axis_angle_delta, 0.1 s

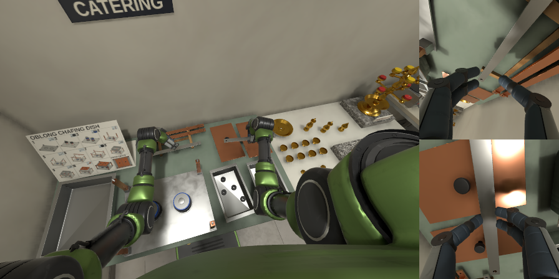R 561 -390 88, 0 0 -100, -99 15 0, 18, tips 0 -18 144, 12 17 146, -12 17 146. L 631 59 104, 0 -49 -87, 92 35 -20, 31, tips 0 25 145, 12 -23 146, -12 -24 146. Base. Camera 102 -19 930, 51 -13 -85, -25 -97 0

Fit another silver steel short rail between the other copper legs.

right position: 0.0 0.0 0.1; gripper: 0.3; thumb: 0.0 2.1 -0.9; index: 0.0 -2.0 -0.8; middle: 0.0 -2.0 -0.9
left position: 0.7 -0.1 -2.2; rotation: 0.80 -0.18 -0.58 26.4; gripper: 3.1; thumb: 0.0 0.0 0.0; index: 0.0 0.0 0.0; middle: 0.0 0.0 0.0
base: 0.0 0.0 0.0
